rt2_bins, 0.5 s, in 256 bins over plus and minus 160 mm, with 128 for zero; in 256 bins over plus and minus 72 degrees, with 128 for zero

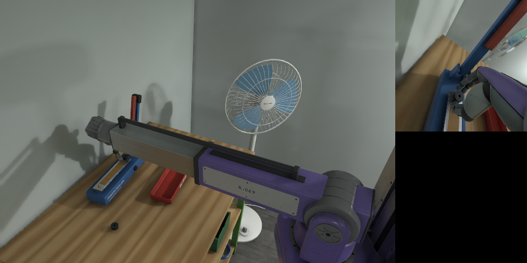R 715 -454 81, 1 0 -100, -60 -80 0, 29, tips 16 26 121, 24 69 123, 6 70 123, -9 32 78, -18 32 70. Base. Camera 385 493 860, 3 -83 -56, -100 -6 4

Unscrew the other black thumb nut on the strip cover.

0 128 128 128 128 128 129 200 127 131 128 128 124 128 128 124 128 128 128 128 128 128 128 128 128 128
